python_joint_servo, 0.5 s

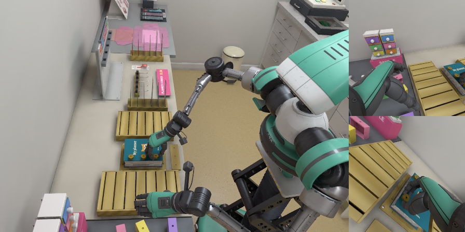R joints 76 59 -94 112 39 -56 66, 501 -186 35, -1 0 -100, 100 8 -1, 15, tips 14 34 123, 24 64 125, 6 65 124, -10 40 60, -21 40 55. L joints 31 24 -14 108 44 -78 37, 547 114 171, 0 -56 -83, -100 0 -1, 96, tips 15 12 123, 21 -106 124, 4 -106 125, -13 -107 122, -28 -104 102. Torso joints 298. Base. Camera 640 631 1001, -18 -73 -65, -98 16 9
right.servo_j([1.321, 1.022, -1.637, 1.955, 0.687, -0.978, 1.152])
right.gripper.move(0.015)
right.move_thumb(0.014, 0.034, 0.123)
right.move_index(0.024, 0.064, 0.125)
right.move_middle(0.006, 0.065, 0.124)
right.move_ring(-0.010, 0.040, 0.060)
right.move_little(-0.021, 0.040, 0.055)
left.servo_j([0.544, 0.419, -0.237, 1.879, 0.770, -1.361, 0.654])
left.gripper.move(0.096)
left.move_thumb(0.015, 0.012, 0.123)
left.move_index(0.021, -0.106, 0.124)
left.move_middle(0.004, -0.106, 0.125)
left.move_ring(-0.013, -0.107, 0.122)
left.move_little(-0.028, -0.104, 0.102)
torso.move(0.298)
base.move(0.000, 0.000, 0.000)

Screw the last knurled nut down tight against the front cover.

right.servo_j([1.254, 0.714, -1.539, 1.794, 0.643, -1.688, 1.985])
right.gripper.move(0.000)
right.move_thumb(0.018, 0.052, 0.117)
right.move_index(0.022, 0.053, 0.122)
right.move_middle(0.006, 0.058, 0.121)
right.move_ring(-0.010, 0.042, 0.056)
right.move_little(-0.021, 0.041, 0.052)
left.servo_j([0.541, 0.418, -0.238, 1.878, 0.768, -1.357, 0.653])
torso.move(0.299)
